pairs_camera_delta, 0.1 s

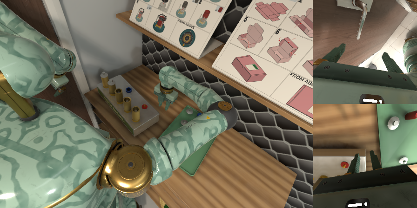R 38 10 851, -8 65 76, 80 50 -34, 30. L -456 -91 673, -68 27 68, 55 80 23, 110. Base. Camera 772, 8 -64 -76

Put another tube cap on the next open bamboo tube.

R: position x=+54 y=+15 z=-3 rotation rx=+0.0 ry=-1.4 rz=-1.8 | L: position x=+0 y=+0 z=+0 | base forward=+0 left=+0 turn_left=+0.0
